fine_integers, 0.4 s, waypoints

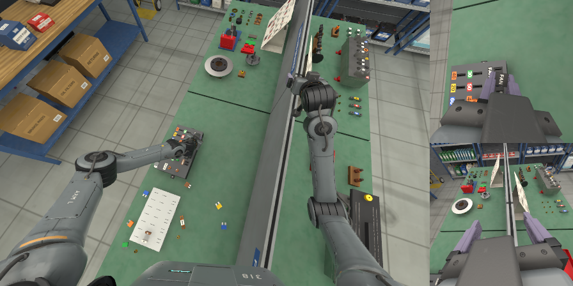R 684 -314 512, 85 -19 -49, -16 -98 9, 94. L 586 131 111, 63 -10 -77, -45 -86 -26, 27. Base. Camera 216 3 974, 36 2 -93, 6 -100 0
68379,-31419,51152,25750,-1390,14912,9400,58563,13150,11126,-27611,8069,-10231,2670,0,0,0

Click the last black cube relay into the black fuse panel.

68368,-31444,51139,25749,-1389,14904,9400,61718,13996,9143,-30082,4099,-11012,0,-7,7,0
